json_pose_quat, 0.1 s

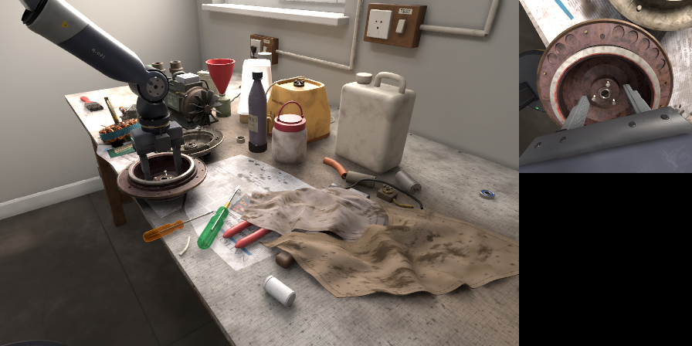R 576 29 50, 0 0 -100, 100 -5 0, 66. Base. Camera 356 -702 461, 50 71 -49, 82 -57 0
{"arm": {"position": [0.576, 0.029, 0.050], "rotation": [0.000, -0.723, -0.691, 0.001], "gripper": 0.066}, "base": [0.000, 0.000, 0.000]}

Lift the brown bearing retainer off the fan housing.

{"arm": {"position": [0.577, 0.030, 0.043], "rotation": [0.000, -0.723, -0.691, 0.000]}}
